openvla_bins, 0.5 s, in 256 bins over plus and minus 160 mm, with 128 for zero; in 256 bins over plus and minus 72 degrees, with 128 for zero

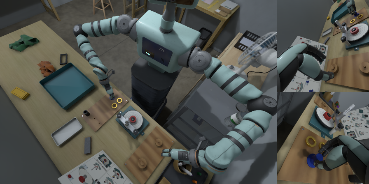R -191 23 889, -5 47 88, 42 81 -41, 22, tips 13 22 104, 18 56 105, 3 56 105. L 148 295 593, -22 45 87, 97 18 15, 41, tips 12 -12 105, 17 -66 105, 3 -66 105. Base. Camera 850, 5 -47 -88

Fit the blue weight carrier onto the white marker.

128 130 132 128 129 129 9 128 135 126 127 125 127 128 126 127 128 128 128 128 128 128 130 128 128 128 128 128 128 128 128 128 128 128 128
